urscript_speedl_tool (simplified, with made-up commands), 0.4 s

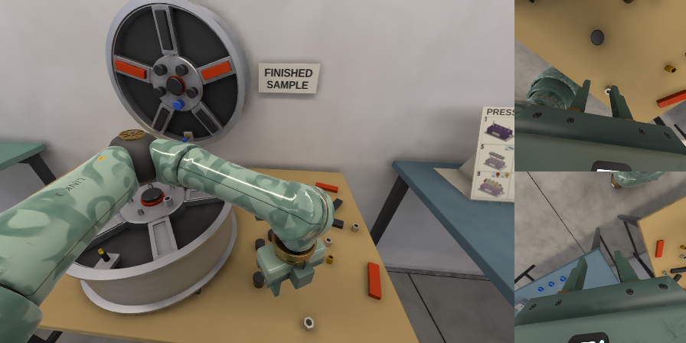R 494 245 18, 0 100 1, -93 0 36, 50. L 57 410 198, -1 100 0, 92 1 40, 36. Base. Head 21 34. Camera 528, 0 56 83, 100 0 0

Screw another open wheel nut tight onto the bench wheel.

right: speedl(in_tool([0.000, 0.000, 0.000, 0.00, 0.00, 0.00]), a=5)
right: rq_move(139)
left: speedl(in_tool([-0.110, 0.071, 0.094, -0.01, -0.01, -0.59]), a=5)
left: rq_move(171)
set_base([0.000, 0.000, 0.000])
set_head([0.00, 0.00])
